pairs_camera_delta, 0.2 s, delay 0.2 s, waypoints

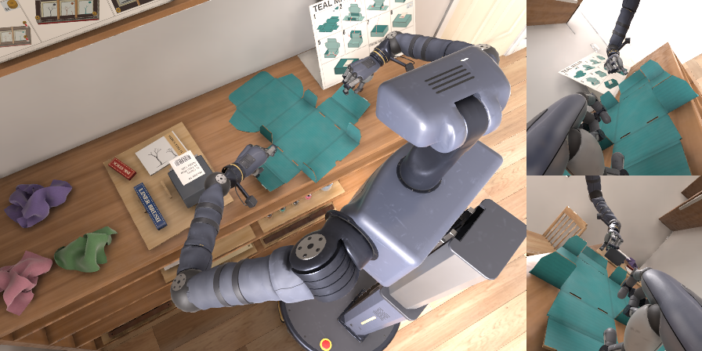R 300 -280 1364, -40 66 63, -69 24 -69, 27, tips 16 19 106, 16 79 108, 7 43 74, -10 40 66, -21 39 60. L 14 -41 1252, 36 3 93, -57 80 19, 27, tips 15 -19 106, 16 -78 108, 6 -44 74, -10 -41 66, -22 -40 59. Base. Camera 1171, -1 -44 -90

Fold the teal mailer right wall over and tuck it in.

R: position x=-4 y=+2 z=-4 rotation rx=+0.6 ry=+0.9 rz=-0.6 grip=+3 thumb thumb_x=+0 thumb_y=-1 thumb_z=+0 index index_x=+0 index_y=+0 index_z=+0 middle middle_x=+0 middle_y=+0 middle_z=+0 ring ring_x=+0 ring_y=+0 ring_z=+0 little little_x=-1 little_y=+0 little_z=+0 | L: position x=+4 y=-5 z=-1 rotation rx=-0.2 ry=+0.0 rz=+0.1 grip=+3 thumb thumb_x=+0 thumb_y=+3 thumb_z=+1 middle middle_x=+0 middle_y=+0 middle_z=+1 ring ring_x=+0 ring_y=+0 ring_z=+0 little little_x=+0 little_y=+0 little_z=+0 | base forward=+0 left=+0 turn_left=+0.0
